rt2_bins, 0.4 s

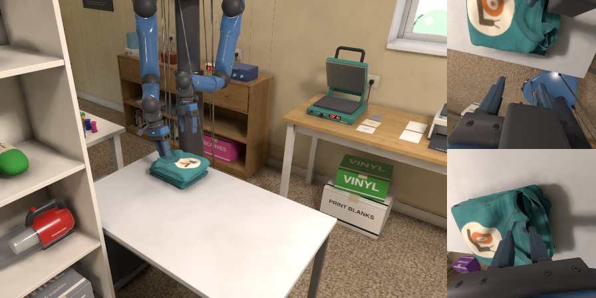R 541 -166 87, 22 21 -95, -68 -66 -31, 28. L 433 -51 149, 20 5 -98, -71 -68 -17, 60. Base. Camera 1889 -149 823, -87 16 -47, 17 99 2

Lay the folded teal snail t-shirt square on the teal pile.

0 127 129 125 128 128 128 179 128 128 128 128 128 128 93 128 128 128
